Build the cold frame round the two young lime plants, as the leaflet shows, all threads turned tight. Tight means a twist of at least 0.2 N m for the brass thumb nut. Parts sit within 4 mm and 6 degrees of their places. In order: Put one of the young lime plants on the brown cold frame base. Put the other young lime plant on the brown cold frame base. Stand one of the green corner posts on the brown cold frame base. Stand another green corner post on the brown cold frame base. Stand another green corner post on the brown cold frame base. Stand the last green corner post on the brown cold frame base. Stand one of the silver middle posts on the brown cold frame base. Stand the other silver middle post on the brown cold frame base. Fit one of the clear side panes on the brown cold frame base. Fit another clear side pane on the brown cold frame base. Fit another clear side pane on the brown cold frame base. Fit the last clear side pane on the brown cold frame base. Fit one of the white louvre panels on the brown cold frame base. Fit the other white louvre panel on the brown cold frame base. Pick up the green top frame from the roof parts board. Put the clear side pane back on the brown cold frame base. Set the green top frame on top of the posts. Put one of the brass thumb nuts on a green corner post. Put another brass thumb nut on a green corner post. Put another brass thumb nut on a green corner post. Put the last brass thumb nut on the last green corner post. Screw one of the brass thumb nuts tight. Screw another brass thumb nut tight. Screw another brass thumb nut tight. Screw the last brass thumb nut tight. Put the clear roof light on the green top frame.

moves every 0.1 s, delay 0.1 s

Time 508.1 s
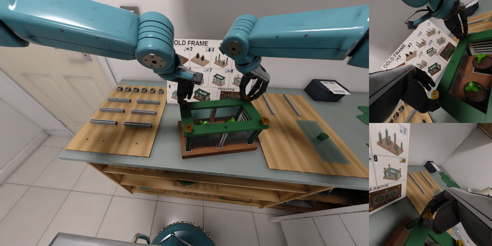C549 R558570344500600500599500513015t512531624i525559625m507563625e581512287 L499567336500600500464500407033t515477625i524429626m506429625e419504298 E506549

Rt499500500i501500500m501500500e499497499
R501499499t499499500i500501500m501501500
Rt500499500i500502500m501502500
Rt500499499i499502499
R500500499t500497499i500503499m500504499
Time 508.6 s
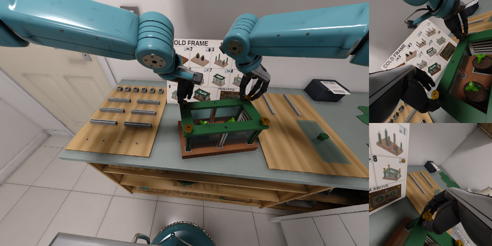C549 R558570344500600500599500513020t512529624i526562626m507565626e581511287 L499567336500600500464500407033t515477625i524429626m506429625e419504298 E506549

Rt502495500i499506500m499504500
Ri499507500m499502500
Rt502498500i498504500
Rt502500500i499501500
R500498500e496495500
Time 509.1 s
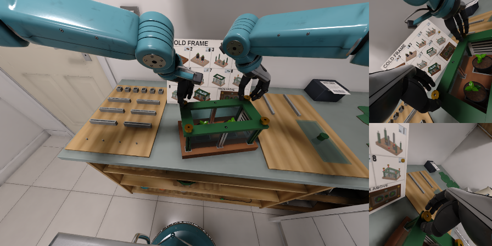C549 R558570343500600500599500513030t514524624i525569625m507569625e581511287 L499567336500600500464500407033t515477625i524429626m506429625e419504298 E506549

R500495500t501499500i500501500m500502500e496493499
R500492500e497491497
R500491500e498495499
R500493500e499498500
R500496500e500498499
